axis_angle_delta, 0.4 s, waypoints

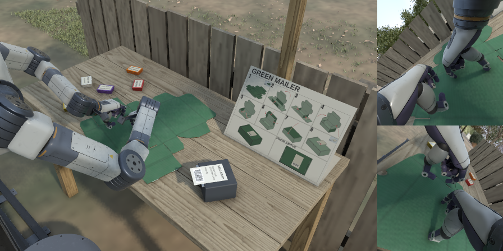R 514 33 15, 2 1 -100, 9 100 1, 59, tips 13 -6 123, 12 93 124, 6 44 73, -10 41 65, -21 39 59. L 466 107 52, 22 6 -97, -94 -26 -23, 18, tips 17 -24 106, 17 -70 107, 6 -43 75, -10 -40 66, -21 -39 59. Base. Camera 28 -958 956, 46 61 -64, 80 -61 -1

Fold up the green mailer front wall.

right position: -0.4 -0.5 -2.8; rotation: -0.28 0.93 0.25 1.3; gripper: 4.4; thumb: 0.2 0.6 0.1; index: 0.3 0.0 0.1; middle: 0.0 0.0 -0.1; ring: 0.0 0.0 0.0; little: 0.0 0.0 0.0
left position: -2.6 -0.3 1.4; rotation: -0.03 0.27 -0.96 10.5; gripper: 1.8; thumb: 0.0 0.0 0.0; index: 0.0 0.0 0.0; middle: 0.0 0.0 0.0; ring: 0.0 0.0 0.0; little: 0.0 0.0 0.0
base: 0.0 0.0 0.0
